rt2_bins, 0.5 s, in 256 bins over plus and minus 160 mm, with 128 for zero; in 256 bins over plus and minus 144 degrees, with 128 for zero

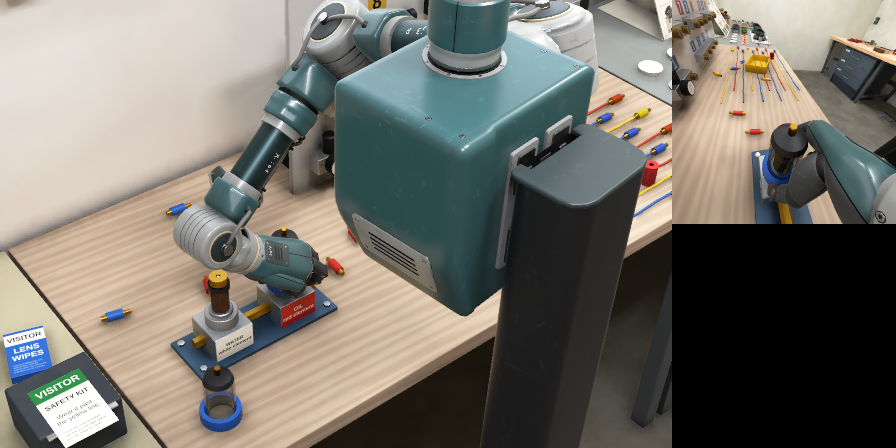R 406 -75 77, 34 -29 -89, -64 -77 0, 51, tips 14 14 124, 24 79 125, 6 80 125, -10 43 56, -22 42 51. Base. Camera -480 708 1136, 55 -55 -63, -71 -71 1

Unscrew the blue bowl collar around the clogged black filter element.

0 127 126 128 128 128 166 158 128 123 130 128 130 128 128 131 129 128 128 128 128 128 128 128 128 128
